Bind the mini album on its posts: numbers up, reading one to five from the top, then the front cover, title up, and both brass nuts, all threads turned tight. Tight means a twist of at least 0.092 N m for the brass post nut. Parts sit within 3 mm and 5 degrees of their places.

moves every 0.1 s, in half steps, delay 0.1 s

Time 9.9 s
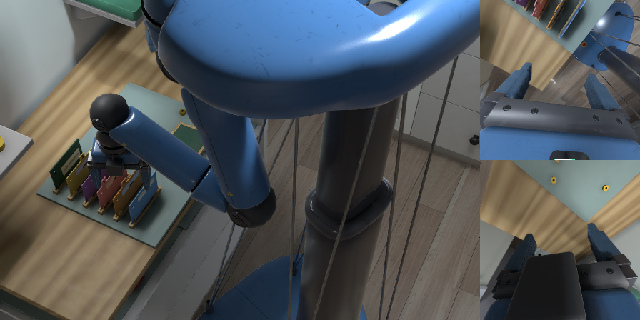C551 R454851624494600504408496461094e524804579 L437844507499600503600501498094e505810472

hold
B499499502
B498497507
B496493514
B494489521
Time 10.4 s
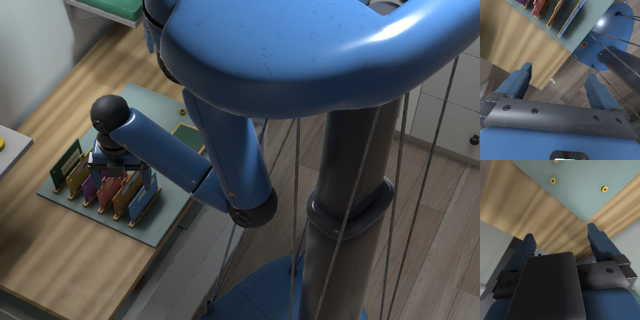C551 R453851623494600503408496460094e524804579 L437844506499600503600501499094e506810471

B491485528
B489482535
B488479542
B486476547
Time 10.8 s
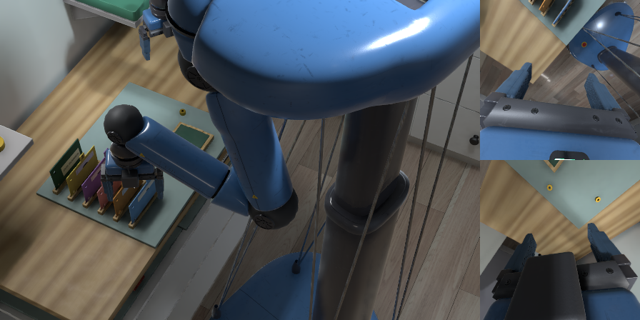C551 R450851616494600503412496452094e525804580 L446844499499600502600501509094e516810471

B485473553
B483470558
B482468563
B481466568
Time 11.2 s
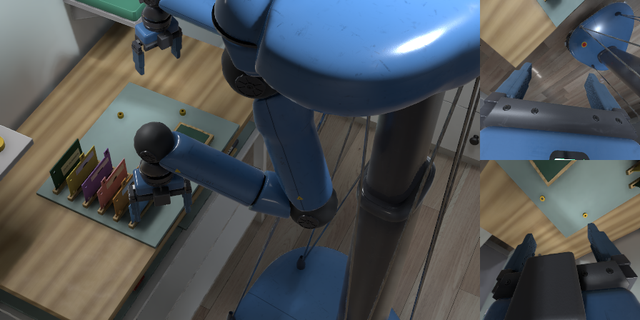C551 R446851604494600502422496438094e526804581 L462844488498600502597501525094e535810472

B481463572
B479461575
B478460578
B478459580
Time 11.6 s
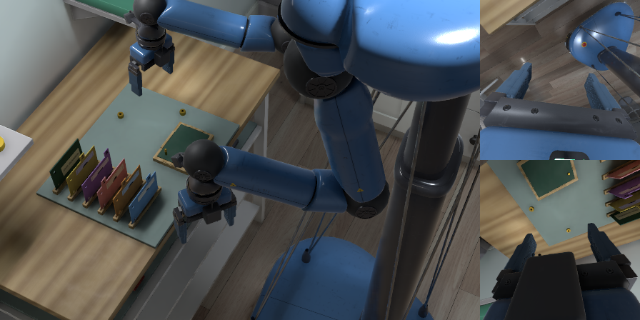C551 R445851590493600501435496424094e527804583 L482844478498600502590501543094e559810478

B478458582
B478457583
B477457583
B477457583
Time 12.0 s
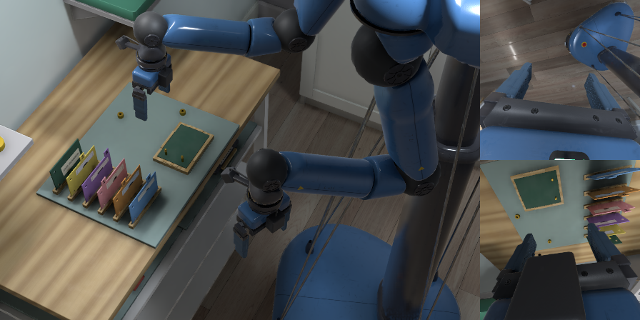C551 R447851570493600499459496409094e528804585 L514844473497600501574501567094e585810492

B478458582
B478458581
B478460579
B479461576
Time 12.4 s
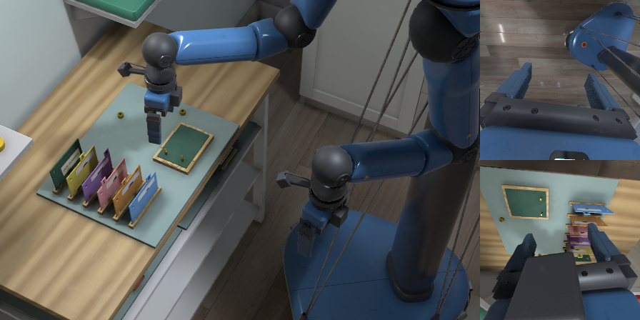C551 R454851553494600497483496402094e529804588 L543844475497600501555501583094e607810512

B480463573
B481464569
B481467566
B483469561
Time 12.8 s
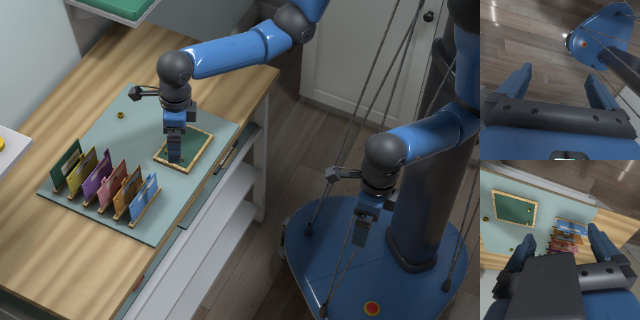C551 R463851539495600496505496400094e529804590 L567844484497600500536501593094e622810534

B484472555
B486475550
B487478544
B489481538
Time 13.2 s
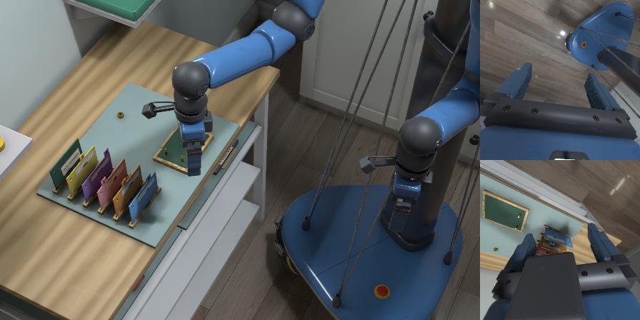C551 R472851531495600495522496402094e528804592 L584844493497600499520501598094e630810552

B491484531
B493488525
B494491518
B496495510
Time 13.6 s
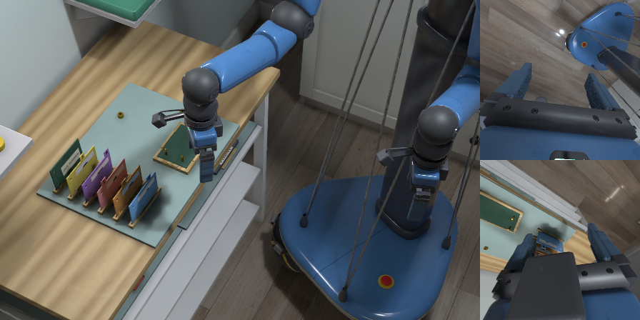C551 R477851527496600495530496405094e528804593 L592844499497600499511501599094e633810564

hold
hold
hold
hold
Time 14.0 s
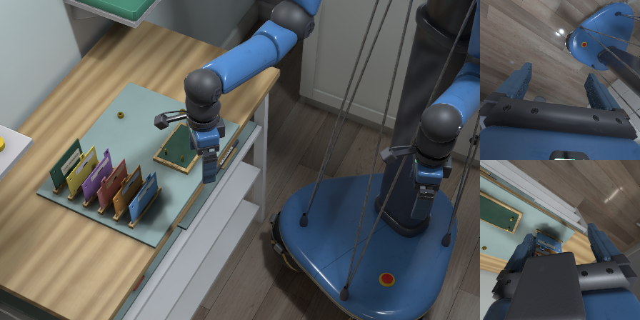C551 R478851526496600495531496405094e528804593 L593844500497600499510501600094e634810566

hold
hold
hold
R500508500e500508500 L500508500e500508500
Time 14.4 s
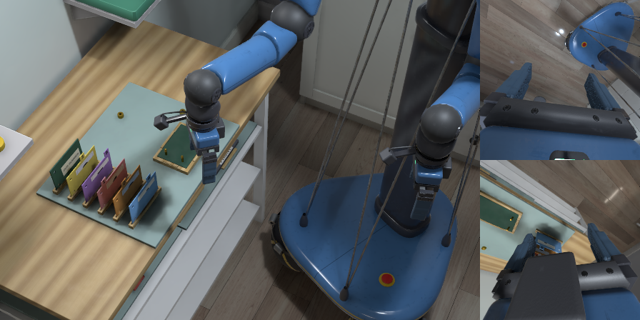C551 R478851526496600495531496405094e528804593 L593844500497600499510501600094e634810566

R500520500e500522500 L500520500e500522500
R500534500e500536500 L500534500e500536500
R500544500e500542500 L500544500e500542500
R500552500e502544501 L500552500e501542503
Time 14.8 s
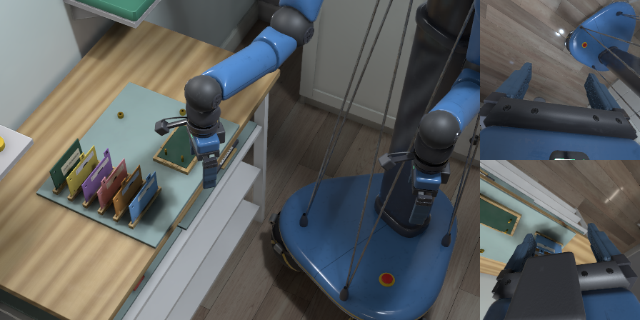C551 R478857527496600495531496405094e528808593 L593850500497600499510501600094e634814566

R500550500e502542501 L500550500e501540503
R500544500e500540500 L500544500e502540501
R500540500e500540500 L500540500e500540500
R500538500e500540500 L500538500e500540500
